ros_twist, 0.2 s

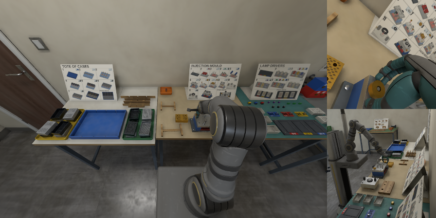R 494 -77 91, -1 0 -100, 94 -34 -1, 35, tips 13 15 104, 20 62 105, 5 63 105. Base. Head 0 48. Camera 18 159 675, 67 0 -74, 0 -100 0

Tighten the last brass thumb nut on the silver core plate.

twist: {linear: {x: -0.004, y: -0.002, z: -0.001}, angular: {x: -0.01, y: -0.02, z: 0.79}}
gripper: {position: 0.034}
thumb: {thumb_x: 0.000, thumb_y: 0.000, thumb_z: 0.000}
index: {index_x: 0.000, index_y: 0.000, index_z: 0.000}
middle: {middle_x: 0.000, middle_y: 0.000, middle_z: 0.000}
cmd_vel: {linear: {x: 0.000, y: 0.000}, angular: {z: 0.00}}
head: {pan: 0.00, tilt: 0.00}
